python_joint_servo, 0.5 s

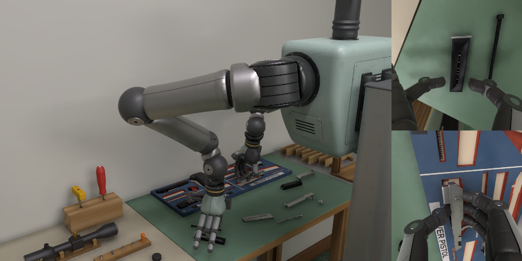R joints 66 33 -93 92 -67 -29 142, 533 -153 42, 19 0 -98, 98 2 19, 13, tips 0 -15 143, 23 14 145, 0 15 146, -23 15 145. L joints 78 40 -126 122 -58 -28 -71, 310 209 23, -3 5 -100, 52 -85 -6, 34, tips 0 27 129, 23 -102 130, 0 -25 130, -23 -103 129. Torso joints 890. Base. Camera -517 913 739, 75 -58 -32, -61 -79 0
right.servo_j([1.152, 0.575, -1.619, 1.598, -1.175, -0.514, 2.480])
right.gripper.move(0.013)
right.move_thumb(0.000, -0.015, 0.143)
right.move_index(0.023, 0.014, 0.145)
right.move_middle(0.000, 0.015, 0.146)
right.move_ring(-0.023, 0.015, 0.145)
left.servo_j([1.369, 0.695, -2.204, 2.125, -1.018, -0.497, -1.247])
left.gripper.move(0.034)
left.move_thumb(0.000, 0.027, 0.129)
left.move_index(0.023, -0.102, 0.130)
left.move_middle(0.000, -0.025, 0.130)
left.move_ring(-0.023, -0.103, 0.129)
torso.move(0.890)
base.move(0.000, 0.000, 0.000)

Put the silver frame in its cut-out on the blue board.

right.servo_j([1.144, 0.564, -1.623, 1.567, -1.154, -0.509, 2.442])
right.gripper.move(0.000)
right.move_thumb(0.000, 0.005, 0.134)
right.move_index(0.023, 0.003, 0.141)
right.move_middle(0.000, 0.000, 0.139)
right.move_ring(-0.023, 0.002, 0.140)
left.move_index(0.023, -0.103, 0.129)
left.move_middle(0.000, -0.026, 0.130)
